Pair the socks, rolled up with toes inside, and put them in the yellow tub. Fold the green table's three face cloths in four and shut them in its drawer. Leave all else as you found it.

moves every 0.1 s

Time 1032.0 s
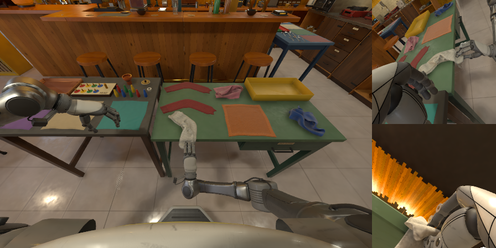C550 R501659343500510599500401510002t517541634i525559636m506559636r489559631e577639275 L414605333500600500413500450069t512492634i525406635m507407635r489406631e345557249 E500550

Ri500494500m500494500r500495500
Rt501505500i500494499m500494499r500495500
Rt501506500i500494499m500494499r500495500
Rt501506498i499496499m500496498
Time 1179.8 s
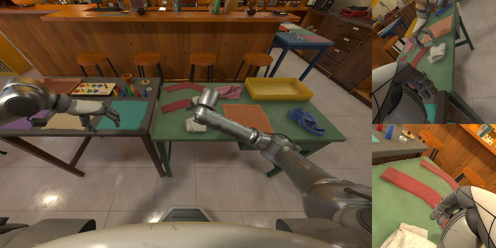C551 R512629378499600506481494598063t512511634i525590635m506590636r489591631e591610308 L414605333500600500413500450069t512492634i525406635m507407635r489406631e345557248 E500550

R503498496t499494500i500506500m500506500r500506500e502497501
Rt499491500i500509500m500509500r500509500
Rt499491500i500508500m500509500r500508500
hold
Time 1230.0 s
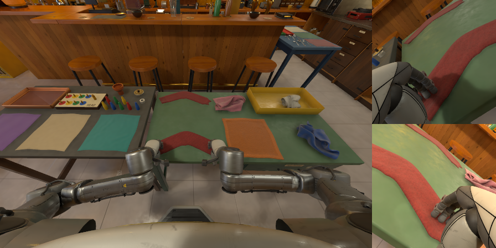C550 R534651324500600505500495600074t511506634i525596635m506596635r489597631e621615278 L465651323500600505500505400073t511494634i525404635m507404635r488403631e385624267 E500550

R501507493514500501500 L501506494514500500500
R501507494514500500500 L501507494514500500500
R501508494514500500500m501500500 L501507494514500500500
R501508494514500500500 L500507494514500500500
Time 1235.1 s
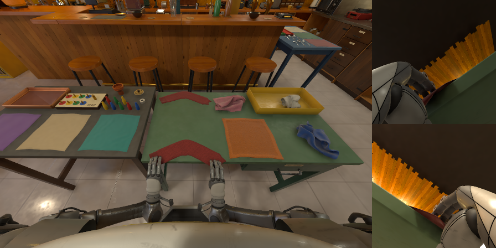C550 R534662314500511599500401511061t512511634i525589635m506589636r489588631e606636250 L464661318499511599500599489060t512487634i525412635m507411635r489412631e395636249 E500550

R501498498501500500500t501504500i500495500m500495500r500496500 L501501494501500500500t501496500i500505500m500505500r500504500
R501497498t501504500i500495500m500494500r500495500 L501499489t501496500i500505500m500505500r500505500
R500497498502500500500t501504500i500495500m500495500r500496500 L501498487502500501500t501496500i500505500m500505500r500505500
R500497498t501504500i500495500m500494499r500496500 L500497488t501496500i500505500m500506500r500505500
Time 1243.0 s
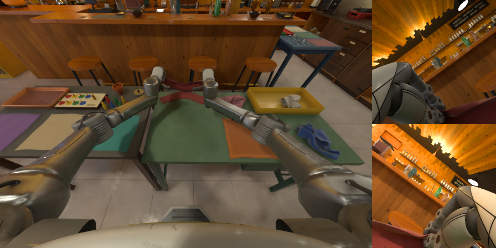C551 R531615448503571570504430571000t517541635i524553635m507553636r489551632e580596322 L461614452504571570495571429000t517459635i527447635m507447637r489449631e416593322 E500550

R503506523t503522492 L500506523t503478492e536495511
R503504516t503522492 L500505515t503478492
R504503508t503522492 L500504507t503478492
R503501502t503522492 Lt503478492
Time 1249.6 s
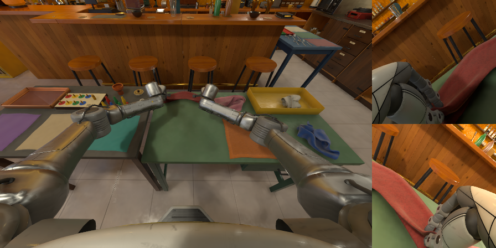C551 R531648431501598519505481598000t517543634i525560636m506558635r489558632e579597321 L460648436501598520494520402001t517458634i525440635m506440635r489441631e415588324 E500550

R500498496494499498500t500500499i501505499m500501500r500501500 L501498496493500500500t499503500i500498500m500498500r500497500
R500498496494499498500t499496500m500504500r500504500 L501498496493500500500t499505500i500496500m500496500r500495500
R501498496494499498500t499496500i500500501m500503500r500504500 L501498496494500501500t500502500i500499500m500498500r500498500
R501498497494499497500t499493500i500503501m500506500r500507500 L501498496494500501500t499504500i500496500m500495500r500495500
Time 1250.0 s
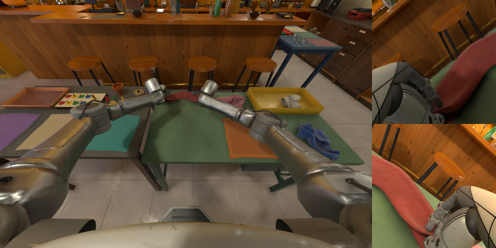C551 R531647429504599511503489599008t517539634i525564635m506562635r489563632e578594323 L460647434500599511494511401010t516463634i524437635m506436635r489436631e416584326 E500550

R501499496494500497500t499497500i500500501m500502500r500503500 L501498496494500500500t500502500i500498500m500498500r500498500
R500498496494500497500t499495500i500503500m500504500r500504500 L501498496494499500500t499505500i500495500m500496500r500495500
R500498496495499497500t500498500i500501500m500502500r500501500 L501498496495499501500t500502500i500498500m500499500r500498500
R501498497496498496500t499495500i500505500m500505500r500505500 L501498496496500501500t499504500i500496500m500496500r500496500
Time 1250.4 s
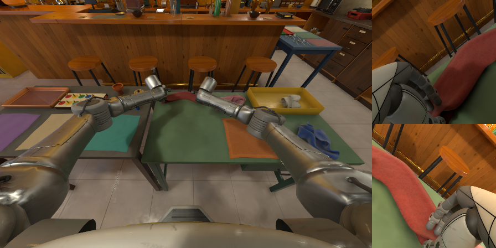C551 R531647428509600503502497600016t516534634i525567635m506567635r489567632e576591325 L460647433500600503495503400018t516467634i524432635m506433635r489432631e418581328 E500550

R502498496496498496500t500499500i500502500m500502500r500501500 L501498496496500500500t500501500i500498500m500498500r500499500
R501498496496499495500t499496500i500504500m500504500r500504500 L501497496495499500500t499505500i500495500m500495500r500496500
R501498496496499495500t500499500i500501500m500501500r500501500 L501497496495499501500t500502500i500499500m500498500r500498500
R501498497497499496500t499495500i500504500m500504500r500505500 L501498497496500501500t499504500i500496500m500496500r500495500
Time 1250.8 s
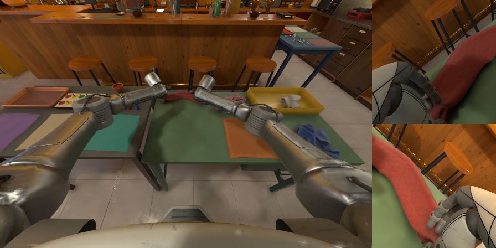C551 R531646427515599498500502600023t515531634i525570635m506570635r489571632e573589327 L460646431500600497495497400025t515470634i524429635m506428635r489428631e419579329 E500550

R502498497498498496500t500499500i500501500m500501500r500502500 L501499497497500500500t500501500i500499500m500499500r500498500e504494503
R501499496498498496500t499496500i500504500m500504500r500504500 L501499497497499500500t499505500i500495500m500495500r500496500
R501499496498499496500t500499500i500501500m500501500r500501500 L501498497t500502500i500499500m500499500r500499500
R501499496499499496500t499496500i500504500m500505500r500504500 L501498497498499501500t499504500i500496500m500496500r500496500
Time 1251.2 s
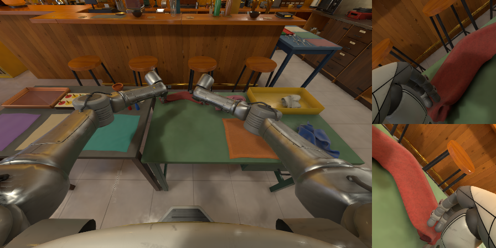C551 R532646426521598495498505600029t515528634i525573635m506574635r489574632e572588328 L460646430500600493496493400032t515474634i524425635m506425635r489424631e420577330 E500550

R502500496499498496500t500499500i500501500m500501500r500501500 L501498497498499500500t500501500i500499500m500499500r500498500
R502500496499498496500t499496500i500504500m500504500r500504500 L501498497498499500500t499505500i500495500m500495500r500495500
R502499497499499496500t499493500i500507500m500506500r500506500 L501499497498500500500t499507500i500493500m500493500r500493500
R501499498499499497500t498490500i500510500m500509500r500509500 Lt498510500i500490500m500490500r500491500
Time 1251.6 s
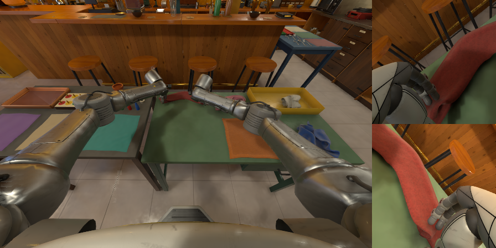C551 R532646425527596495496506600041t514522634i525580636m506580635r489580632e571587328 L460646430500600490497490401045t514480634i525418635m506418635r489417631e421577330 E500550

Rt498489500i500511500m500511500r500510500 Lt498511500i500489500m500489500r500490500
Rt498489500i500510500m500511500r500511500 Lt498511500i500489500m500489500r500489500
Rt498489500i500510500m500511500r500511500 L501499499
Ri500508500m500508500
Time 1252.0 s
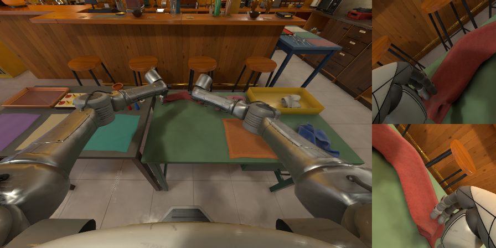C551 R532646425528596494496507600069t512508634i525593636m507594635r489594632e570587328 L460646430500600490497490401069t512492634i525406635m506406635r488406631e422577330 E500550

hold
hold
hold
Rr500501500
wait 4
R498501499 L502500499499499500500
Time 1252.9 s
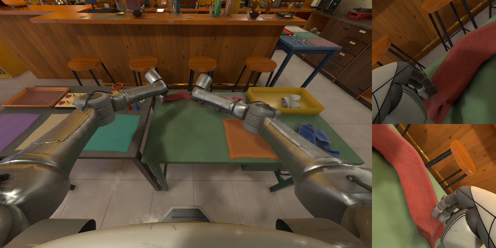C551 R532646425528596494496507600074t511506634i525596636m507596635r489597632e571587328 L460646430500600490497490401070t512492634i525406635m506406635r488405631e422577330 E500550

R496502501499500499500 L503501500
R494502502499500498500 L504501500498500500500
R495502502499500498500 L502501500
R497501500 L502500500
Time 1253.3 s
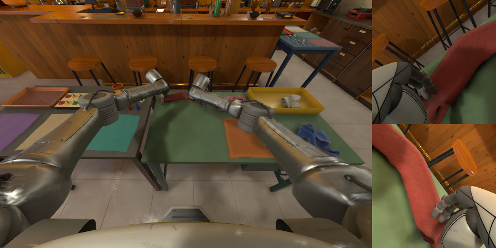C551 R530647426530595493496509600074t511506634i525596636m507596635r489597632e565586329 L461647430500599488497488401070t512492634i525406635m506406635r488405631e425576331 E500550

hold
hold
L501499498
R501500499
R501501499 L501500498
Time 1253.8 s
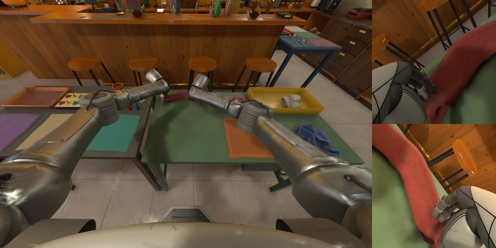C551 R530647426530595493496509600074t511506634i525596636m507596635r489597632e565586329 L461647430500599488497488401070t512492634i525406635m506406635r488405631e425577331 E500550

R502502498 L501501498
R502503498
R502503498
R502503498 L501500499
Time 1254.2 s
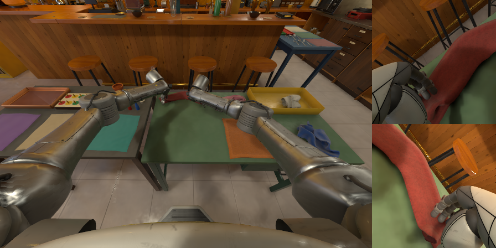C551 R530648426530595493496509600074t511506634i525596636m507596635r489597632e565587329 L461647430500599488497488401070t512492634i525406635m506406635r488405631e425577331 E500550

R502503498
R503503498 L501501498
R502504498i499499500
L501501498
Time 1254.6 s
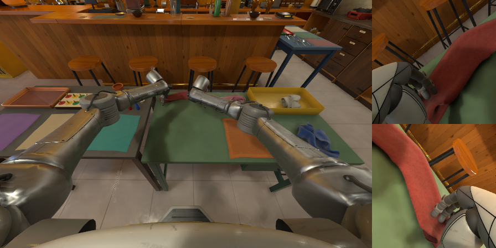C551 R530649426530595494496508600075t511506634i525597635m507596635r489597632e565587329 L461648430500599488497488401070t512492634i525406635m506406635r488405631e426577331 E500550

L501501499
L501502499
L501502499
hold
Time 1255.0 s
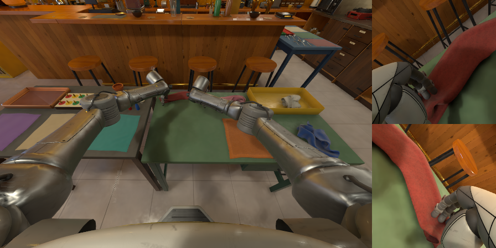C551 R530649426530595494496508600074t511506634i524596635m507596635r489597632e565587329 L461649431500599488497488401070t512492634i525406635m506406635r488405631e426578331 E500550

Ri501499500 L501501498
hold
hold
hold
R502502495 L500500497
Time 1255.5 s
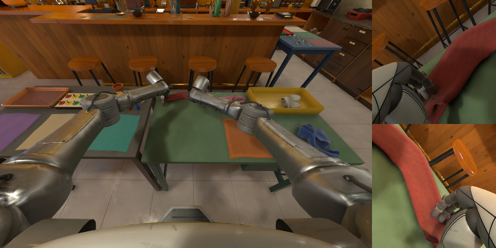C551 R530649426530595494496507600074t511506634i525596635m507596635r489597632e565588329 L461649430500599488497488401070t512492634i524406635m506406635r488405631e426578331 E500550

R502502491 L500501496500501500500i501500501m501500501
R502502487498499500500 L499501494500503500500
R502502483 L499500493500504501500
R502502480498499500500 L499501491500505501500i500501500
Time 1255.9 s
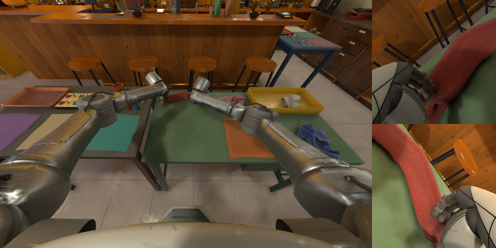C551 R531649422530595494495508600075t511506634i525598635m507596635r489597632e570589327 L460649429499599489494489401071t512492634i525405636m507405636r488405631e422578330 E500550

R501501477498499500500i500497501 L499501491500506500500
R501501475498499500500 L499501491500507500500i500501499m499501500
R501502475498499500500i501497501 L500501492499507500500
R502503476499498500500i501497500 L501501492499507500500
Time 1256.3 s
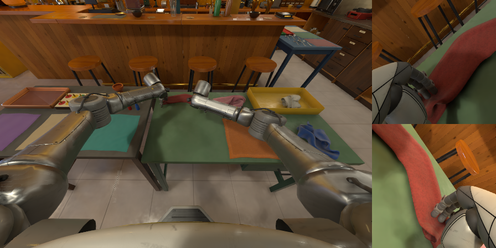C551 R530649413530595494493509599075t511506634i525597636m507596635r489597632e578593324 L460649426498599490485489402070t512492634i525406635m507405636r488405631e417578329 E500550

R502503476i501497500 L502501493499508500500
R501503475498499500500 L502501494500508500500m500501500
R500502475498499500500i500497500 L501501494500508500500
R500502475498499500500 L501501494499508500500i499500501
